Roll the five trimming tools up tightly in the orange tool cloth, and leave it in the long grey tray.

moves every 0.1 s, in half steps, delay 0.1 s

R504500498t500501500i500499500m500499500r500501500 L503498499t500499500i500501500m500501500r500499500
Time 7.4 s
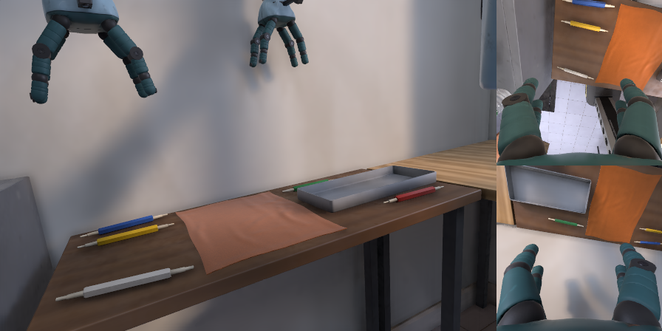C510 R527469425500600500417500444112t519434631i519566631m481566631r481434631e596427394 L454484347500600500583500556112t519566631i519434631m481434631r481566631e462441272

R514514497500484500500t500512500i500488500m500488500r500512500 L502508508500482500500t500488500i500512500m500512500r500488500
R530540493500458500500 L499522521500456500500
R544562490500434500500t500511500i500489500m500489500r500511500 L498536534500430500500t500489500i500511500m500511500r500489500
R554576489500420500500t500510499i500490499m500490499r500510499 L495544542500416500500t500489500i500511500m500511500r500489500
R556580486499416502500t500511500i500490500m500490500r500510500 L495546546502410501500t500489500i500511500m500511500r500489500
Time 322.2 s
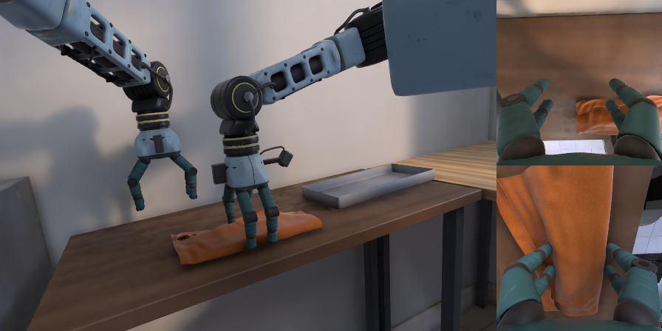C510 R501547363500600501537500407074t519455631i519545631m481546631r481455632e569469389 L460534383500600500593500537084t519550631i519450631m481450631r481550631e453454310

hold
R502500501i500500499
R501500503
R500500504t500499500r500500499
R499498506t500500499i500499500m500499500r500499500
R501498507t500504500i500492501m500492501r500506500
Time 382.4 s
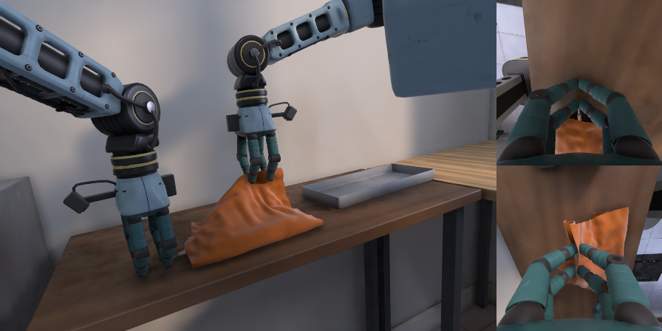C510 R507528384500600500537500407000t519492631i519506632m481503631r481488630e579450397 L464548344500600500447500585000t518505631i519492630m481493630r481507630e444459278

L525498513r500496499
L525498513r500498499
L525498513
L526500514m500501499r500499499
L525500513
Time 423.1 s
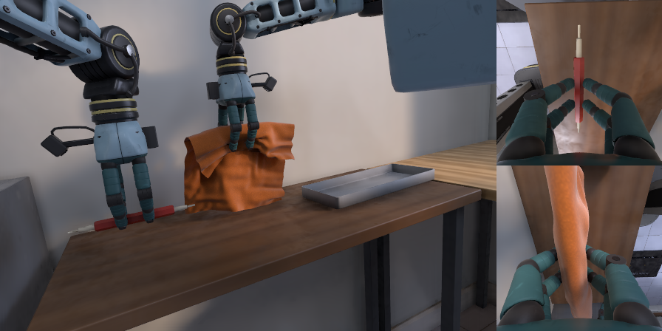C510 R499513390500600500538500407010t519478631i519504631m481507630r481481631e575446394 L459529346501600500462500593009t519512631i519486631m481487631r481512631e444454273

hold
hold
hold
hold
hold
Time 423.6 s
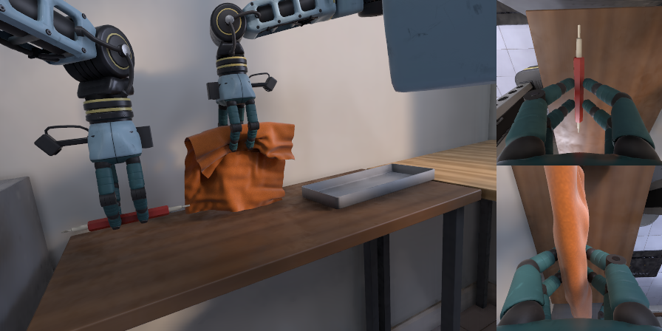C510 R499513390500600500538500407010t519478631i519504631m481507630r481481631e575446394 L457529346500600500462500593009t519512631i519486631m481487631r481512631e444454273

R517498466
R531498430
R543498400
R549498390 L504498497
R551498386
R551500386
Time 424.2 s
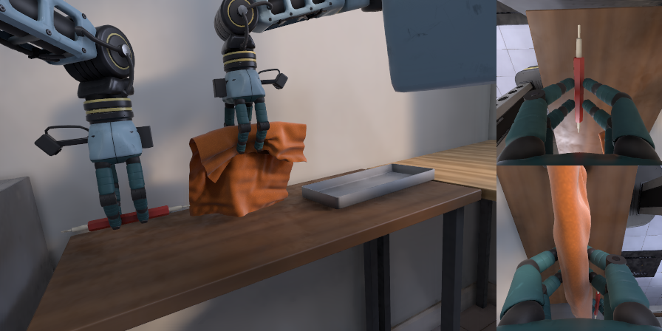C510 R504513378499600501537501407010t519478631i519504631m481507630r481481631e578443395 L457529346500600500462500593009t519512631i519486631m481487631r481512631e444454273

R551500386 Lt500493498i500515494m500515494
R551498386e493476487
R552498385
R551500391
R538516418
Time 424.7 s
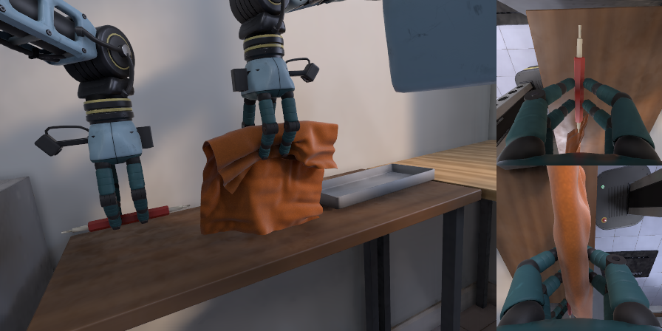C510 R514513356499600501537501407010t519478631i519504631m481507630r481481631e578439393 L457529346500600500462500593010t519513631i519487631m481487631r481512631e444455273

R522530455
R504538500
R491536534
R481530556
R479530564
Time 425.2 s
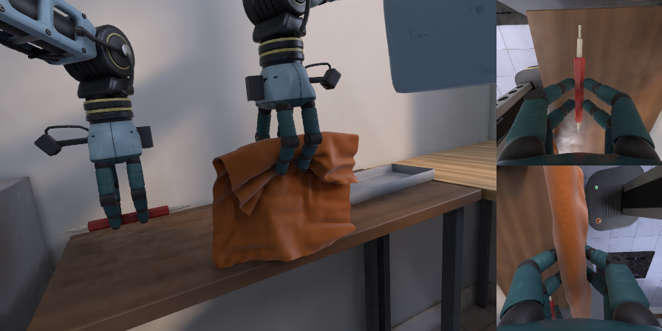C510 R517518348500600500538500407010t519478631i519504631m481507630r481481631e576439392 L457529346500600500462500593010t519513631i519487631m481487631r481512631e444455273

R478534565
R480540562
R479544559
R481548556
R483550552
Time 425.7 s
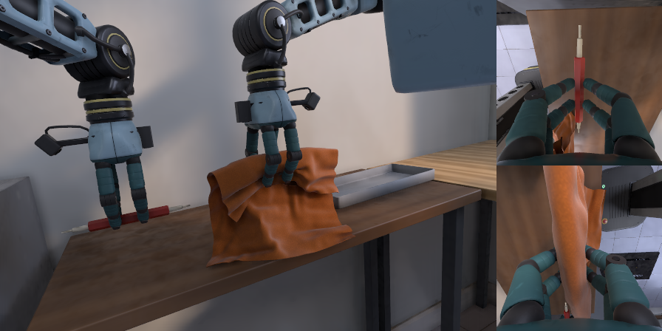C510 R512525360500600500538499407010t519478631i519504631m481507630r481481631e577445394 L457529346500600500462500593010t519513631i519487631m481487631r481512631e444455273

R485552549
R485550544
R487550541
R488548539
R488548534
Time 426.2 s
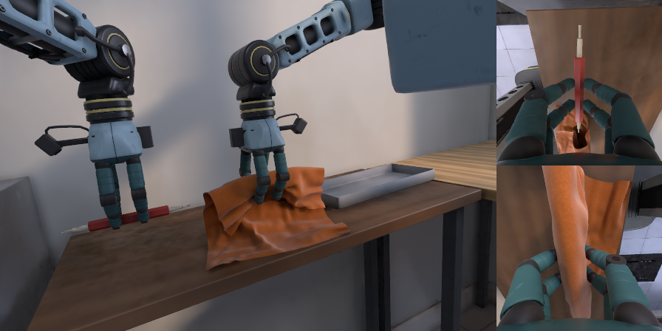C510 R509534369500600500538500407010t519478631i519504631m481507630r481481631e575452395 L457529346500600500462500593010t519513631i519487631m481487631r481512631e444455273

R490546531
R493542526
R494538519
R496534516
R500524509
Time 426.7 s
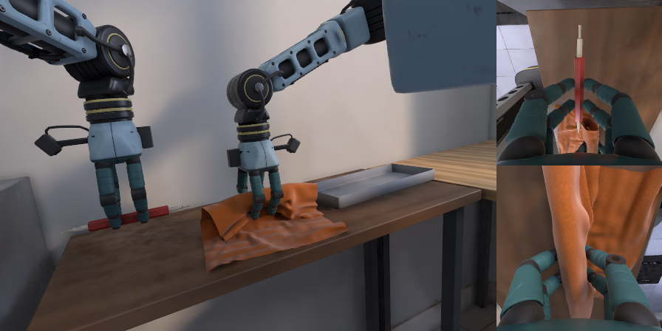C510 R506544376500600500538500407010t519478631i519504631m481507630r481481631e574458394 L457529346500600500462500593010t519513631i519487631m481487631r481512631e444455273

hold
R502504501
hold
hold
hold
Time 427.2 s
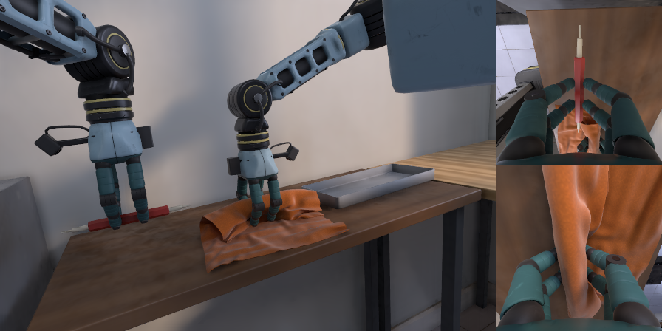C510 R506548377500600500538500407010t519478631i519504631m481507630r481481631e573460394 L457529346500600500462500593010t519513631i519487631m481487631r481512631e444455273

R500498504t500503500i500497499m500499500
R500500509t500502500i500505500m500505501r500501500
R499500511i500513500m500511501r500499500
R500500509t500499500i500518500m500515501r500496500
R499498506i500517500r500496501
R500498504t500496500i500513499m500509500r500495500
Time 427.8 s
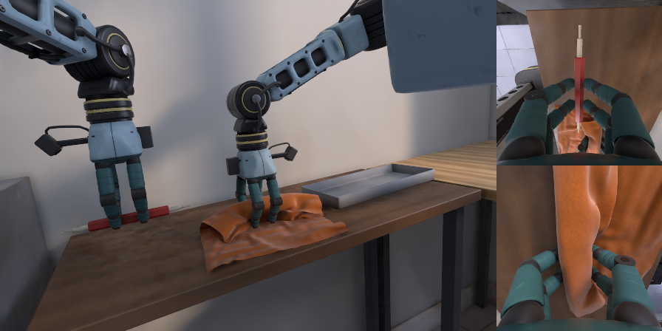C510 R505548379500600500537500407023t519478631i519517631m481518631r481479631e573460394 L457529346500600500462500593010t519513631i519487631m481487631r481512631e444455273

R500498504t500496500i500507500m500506500r500496500
R500498504t500494500i500505500m500506500r500494500
R500498504m500505500
R500498504t500494500i500505500m500506500r500494500
R502498505m500505500r500495500
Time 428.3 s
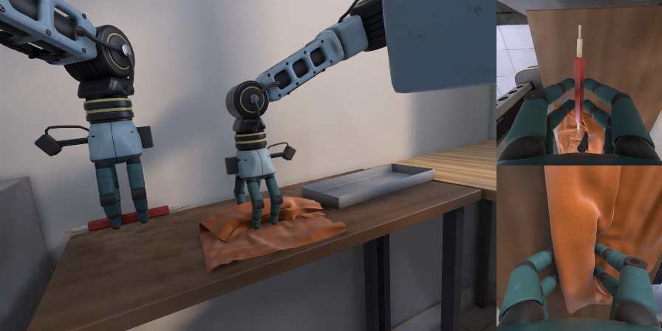C510 R504548380500600500538500407040t519472631i519528631m481528631r481472631e573461393 L457529346500600500462500593010t519513631i519487631m481487631r481512631e444455273

R502498505t500495500i500506500m500506500r500494500
R502498505t500496500i500505500m500505500r500495500
R500500504t500495500i500506500m500506500r500494500
R500500504t500495500i500505500m500505500r500495500
R500500504
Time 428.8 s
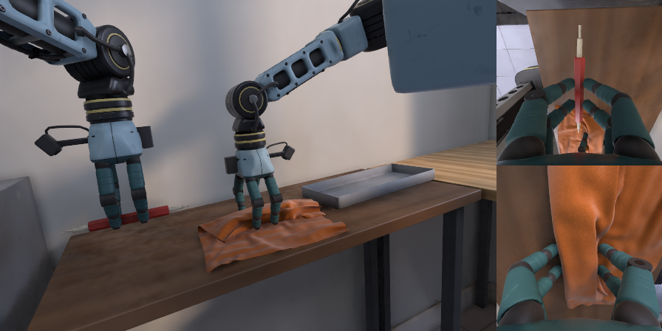C510 R504548381500600500537500407055t519464631i519535631m481535631r481465631e573461393 L458529346500600500462500593010t519513631i519487631m481487631r481512631e444455273

hold
R501496503
R502482501
R503466499
R505452498
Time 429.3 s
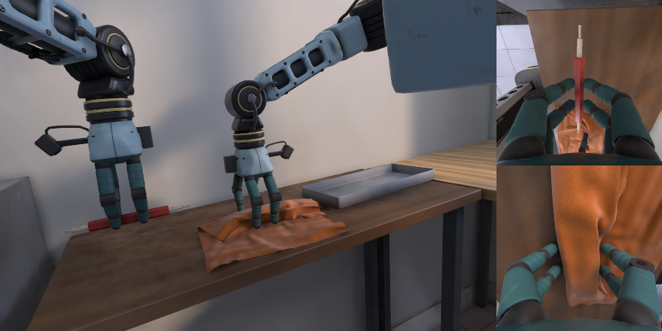C510 R504547381500600500538500407060t519462631i519538631m481538631r481462631e573461393 L457529346500600500462500593010t519513631i519487631m481487631r481512631e444455273

R508444493
R513436489
R518434485
R515450485
R510470490
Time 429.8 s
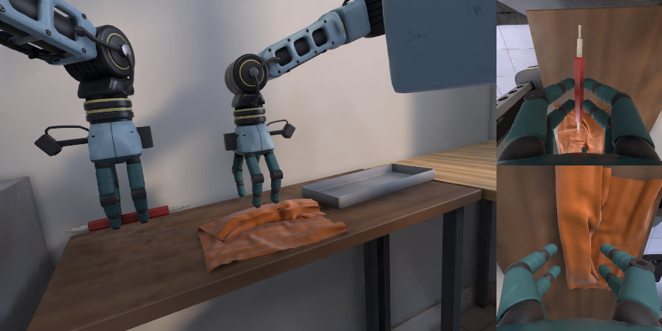C510 R505535380499600500537501407060t519462631i519538631m481538631r481462631e576454395 L457529346500600500462500593010t519513631i519487631m481487631r481512631e444455273

hold
hold
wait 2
R504502500t500505500i500495500m500495500r500505500
R505504498
R505506498t500505500i500495500m500495500r500505500
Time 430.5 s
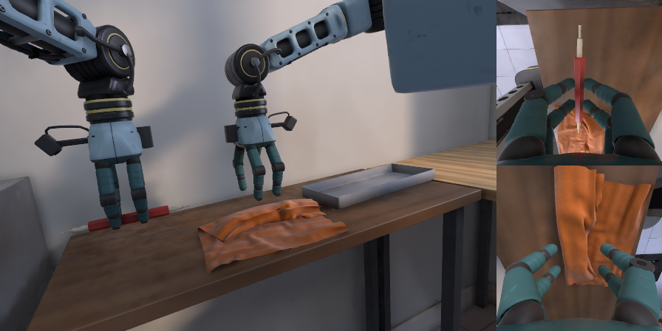C510 R506533379500600500538500407060t519462631i519538631m481538631r481462631e577452396 L457529346500600500462500593010t519513631i519487631m481487631r481512631e444455273

R505506498t500505500i500495500m500495500r500505500
R505506498t500505500i500495500m500495500r500505500
R505508498t500505500i500495500m500495500r500505500
R505508498t500505500i500495500m500495500r500505500
R505508498t500505500i500495500m500495500r500505500
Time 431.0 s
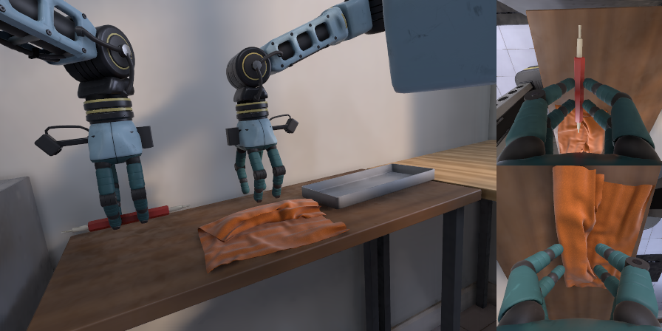C510 R507534379500600500538500407044t519470631i519530631m481530631r481469631e577453396 L457529346500600500462500593010t519513631i519487631m481487631r481512631e444455273

R505506498t500505500i500495500m500495500r500505500
R505506498t500505500i500495500m500495500r500505500
R505506498t500505500i500495500m500495500r500505500
R505506498t500505500i500495500m500495500r500505500
R505508498t500505500i500495500m500495500r500505500
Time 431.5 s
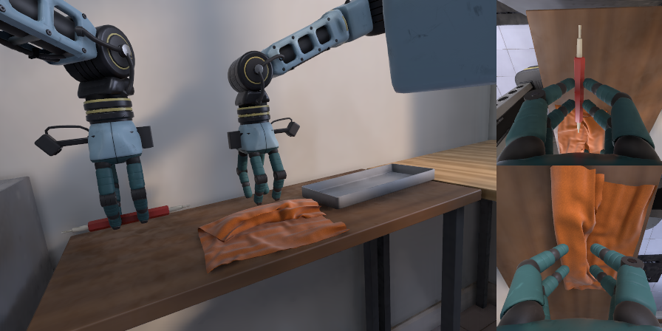C510 R507536379500600500538500407029t519478631i519523631m481523631r481477631e577454396 L457529346500600500462500593010t519513631i519487631m481487631r481512631e444455273

R505508498t500505500i500495500m500495500r500505500
R504508497t500505500i500495500m500495500r500505500
R504506497t500505500i500495500m500495500r500505500
R505506498t500505500i500495500m500495500r500505500
R505508498t500505500i500495500m500495500r500505500
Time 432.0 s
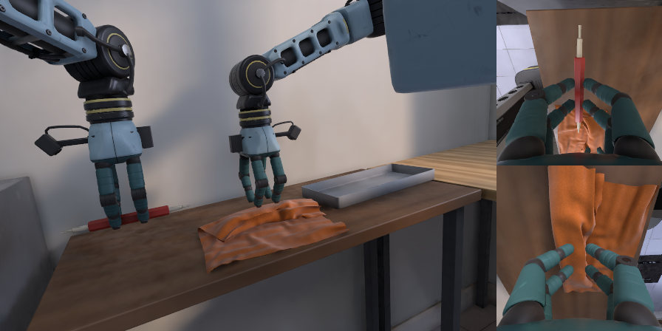C510 R508538378500600500538500407014t519486631i519516631m481516631r481484631e577454396 L457529346500600500462500593010t519513631i519487631m481487631r481512631e444455273

R504516500t500505500i500495500m500495500r500505500
R503524499t500505500i500495500m500495500r500505500
R500528504t500505500i500495500m500495500r500505500
R500528509t500504500i500495500m500495500r500505500
R496522516t500505500i500495500m500495500r500505500
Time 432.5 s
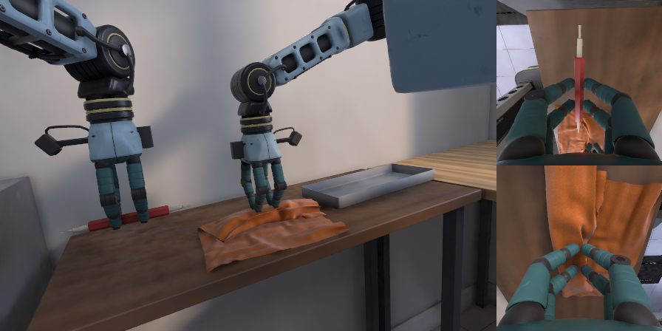C510 R508541379500600500538500407000t519493631i519509631m481509631r481491631e576456396 L458529346500600500462500593010t519513631i519487631m481487631r481512631e444455273

R495516522t500505500i500494500m500495500r500505500 Lt500492497r500488495
R492508527t500505500i500494500m500494500r500506500
R492504532t500505499i500493499m500494499r500507499
R491504534t500507497i500492496m500493497r500508497
R490504535t500511495i500486493m500487494r500513493
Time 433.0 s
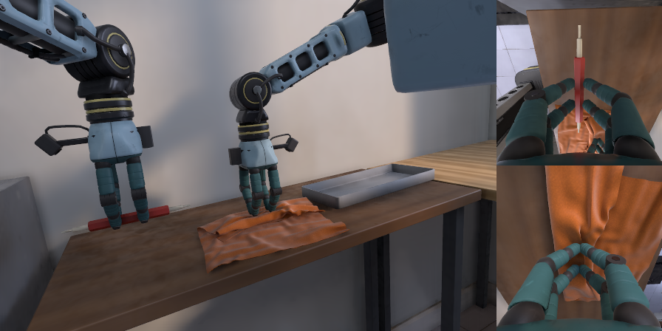C510 R506544382500600500538500407000t519495633i519507633m481506632r481493633e576459395 L458529346500600500462500593010t519513631i519487631m481487631r481513631e444455273

R490504535t500513493i500481490m500483491r500518490
R490504535t500513494r500517491
R490502535
R488502534i500482491
R488502534
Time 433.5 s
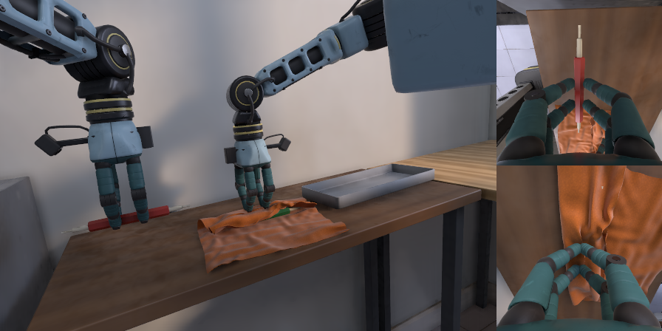C510 R503544390500600500538500407000t519497632i519507633m481505632r481495632e575461395 L458529346500600500462500593010t519513631i519487631m481487631r481513631e444455273

R490502535
R490502535
R491500534t500512494m500484492r500516492
R495486522t500504496i500490494m500492495r500508495
R501468510t500491498i500505497m500507498r500494498
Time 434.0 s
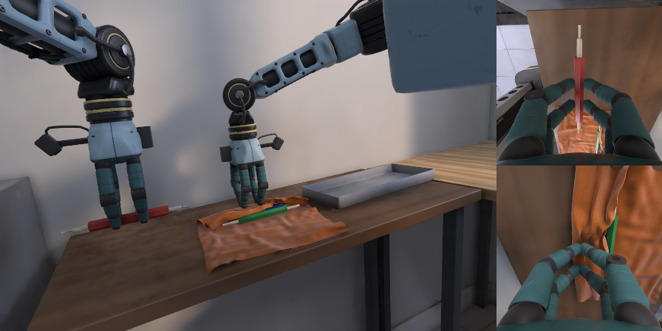C510 R501544396500600500538500407000t519497632i519507633m481505632r481494632e573463393 L457529346500600500462500593010t519513631i519487631m481487631r481513631e444455273

R516452491t500486499i500515499m500516499r500484499
R531446476t500483500i500516500m500517500r500484500
R543444464e538448523
R545448463t500493500
R536460472r500497500
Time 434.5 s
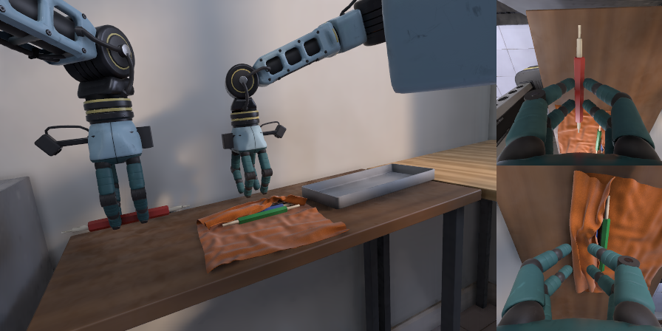C510 R503537395499600501538501407025t519480631i519521631m481521631r481480631e577457396 L457529346500600500462500593010t519513631i519487631m481487631r481513631e444455273

hold
R511490492
hold
hold
hold
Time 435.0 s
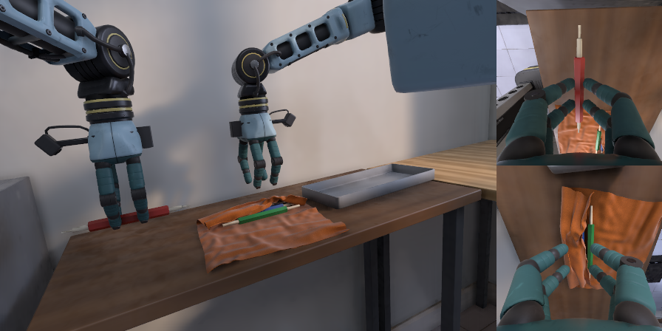C510 R508532392500600500538500407030t519477631i519523631m481523631r481477631e580452398 L457529346500600500462500593010t519513631i519487631m481487631r481513631e444455273

hold
hold
R542498489
R584496480
R618494471
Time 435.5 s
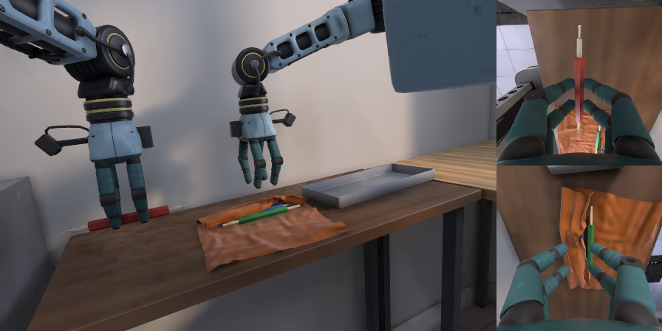C510 R508532392500600500537500407030t519477631i519523631m481523631r481477631e581452398 L457529346500600500462500593010t519513631i519487631m481487631r481513631e444455273

R633494466 L510498503
R632496458 L535502519
R625500447 L566508538
R607508433 L591514554
R590516419e537490504 L603516561e512492602
